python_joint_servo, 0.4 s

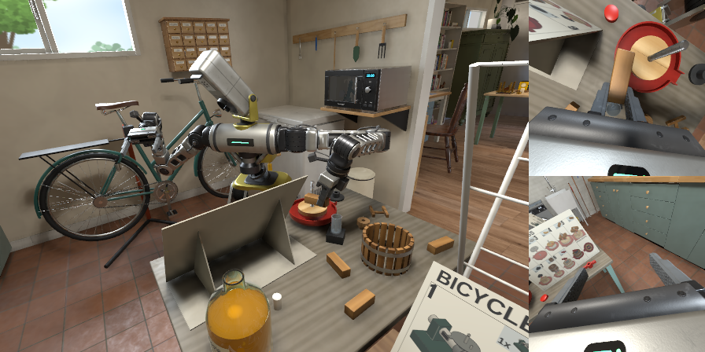R joints -13 52 75 143 -80 88 10, 304 -337 295, 85 34 -41, 35 -93 -3, 110. L joints 94 97 -83 121 -64 99 -85, 271 355 140, -14 -32 -94, -92 38 1, 27. Torso joints 271. Base. Camera 1074 446 570, -87 -32 -39, -32 95 -6
right.servo_j([-0.222, 0.913, 1.304, 2.502, -1.394, 1.533, 0.166])
right.gripper.move(0.110)
left.servo_j([1.648, 1.688, -1.456, 2.106, -1.121, 1.729, -1.479])
left.gripper.move(0.027)
torso.move(0.271)
base.move(0.000, 0.000, 0.000)

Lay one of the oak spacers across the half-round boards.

right.servo_j([-0.221, 0.918, 1.305, 2.500, -1.392, 1.533, 0.170])
left.servo_j([1.650, 1.712, -1.463, 2.321, -1.037, 1.721, -1.539])
left.gripper.move(0.010)
torso.move(0.270)
